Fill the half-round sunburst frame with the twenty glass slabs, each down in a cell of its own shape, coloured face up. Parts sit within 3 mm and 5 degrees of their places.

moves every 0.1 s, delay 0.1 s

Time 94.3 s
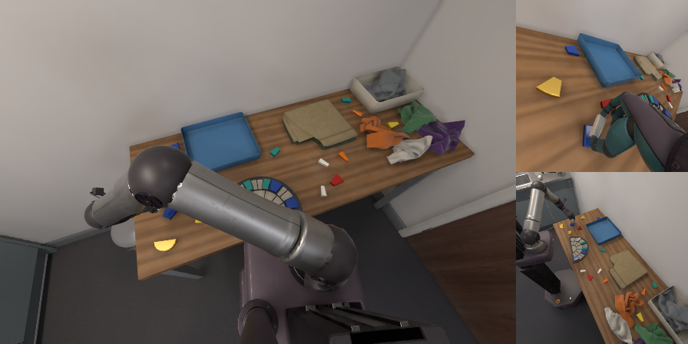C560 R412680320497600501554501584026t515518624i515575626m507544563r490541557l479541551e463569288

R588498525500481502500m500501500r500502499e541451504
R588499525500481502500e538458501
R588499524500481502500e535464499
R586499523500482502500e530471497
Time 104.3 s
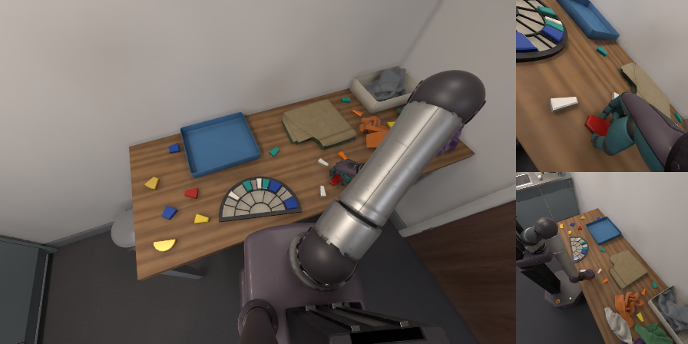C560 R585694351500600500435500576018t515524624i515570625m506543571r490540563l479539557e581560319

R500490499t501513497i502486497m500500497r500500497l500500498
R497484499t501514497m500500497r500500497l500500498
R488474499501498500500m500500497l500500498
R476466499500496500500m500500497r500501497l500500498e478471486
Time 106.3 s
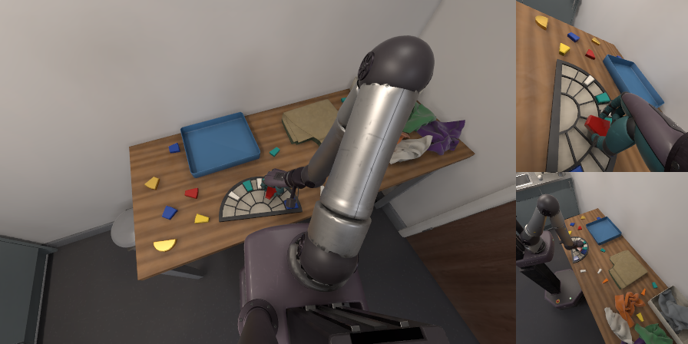C560 R512686333494600499411495545018t515524624i515570625m506545563r490543556l478542551e554549324

hold
R500500498
hold
hold
hold
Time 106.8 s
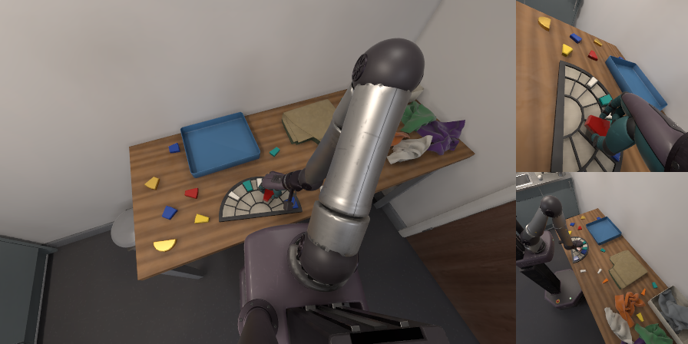C560 R511687332493600499411494545018t515524624i515570625m506545563r490543556l478542551e553551326

hold
hold
R501500499
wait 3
R501504499
R501508498
R501511498
R500510499
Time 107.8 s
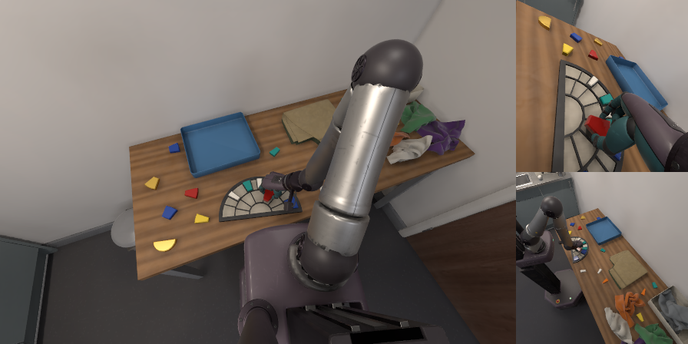C560 R511689331493600499411494545018t515524624i515570625m506545563r490543556l478542551e553552327

R502506499
R503504500
R503503500501500496500
R501503500501500493500
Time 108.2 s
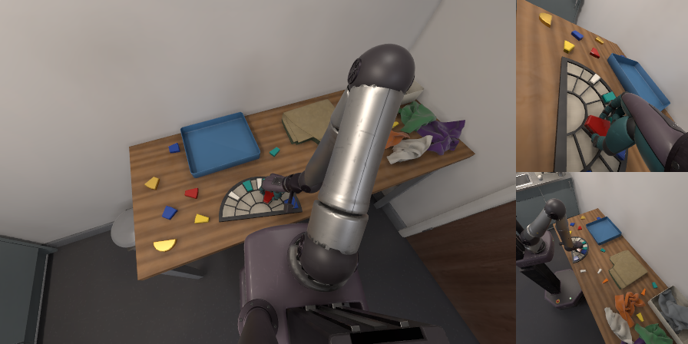C560 R511691331493600499411494545018t515524624i515570625m506545563r490543556l478542551e554555329

R499502499
R499501499501500496500t501510498i501489498
Rt500503499i500496499
Rt500499500i500501500
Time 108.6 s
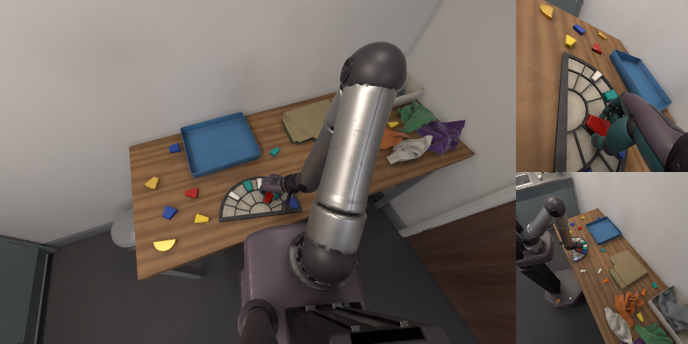C560 R512692331499600500410499544018t515524624i515570625m506545563r490543556l478542551e550554330

Rt500497500i500503500
Rt500495500i500505500
Rt500494500i500505500m500499505r500500503l500498504
Rt500496500i500503500m500499506r500499504l500499503
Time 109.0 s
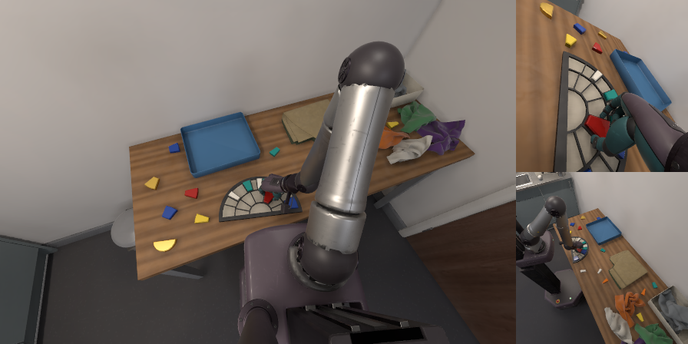C560 R511692331500600500410500544023t515521624i515573625m506545563r490543556l478542551e549554330

Rm500500506r500498507l501498506
Rm500500506r500499504l500500503
Rm500500505r500501504l500500503
Rm500499504r500500502l500500502
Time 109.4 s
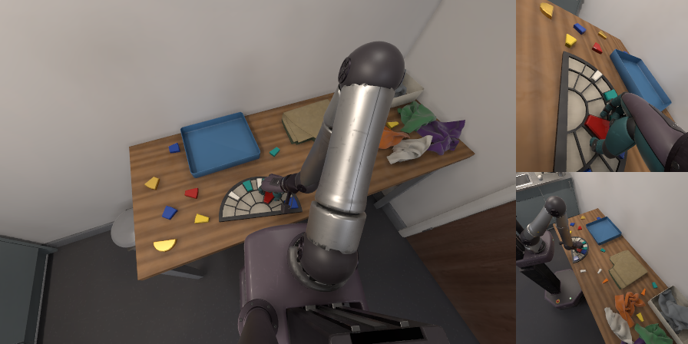C560 R511692331500600500410500544028t515517624i515576625m506544570r490541562l478540556e549554330

Rr500500502
Rm500500501
Rr500499501l500500501
Rr500499501
R500498499r500499501l501499501
R501492499
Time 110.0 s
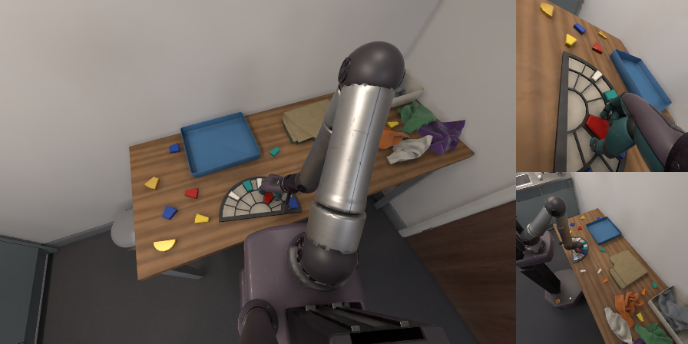C560 R511692331500600500410500544028t515517624i515576625m506544574r490540565l478540559e549554330

R502483501
R508476507
R516472516t500495500i500506500
R529473526500501500500
